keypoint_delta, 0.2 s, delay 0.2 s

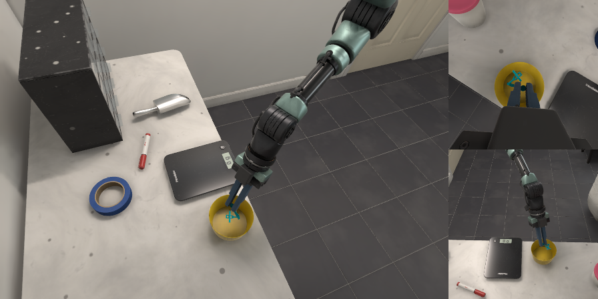R 56 609 262, -31 89 -34, -74 0 67, 9. Camera 721, 5 82 57, 100 -6 0

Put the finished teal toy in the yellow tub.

R494521501506496491512500485
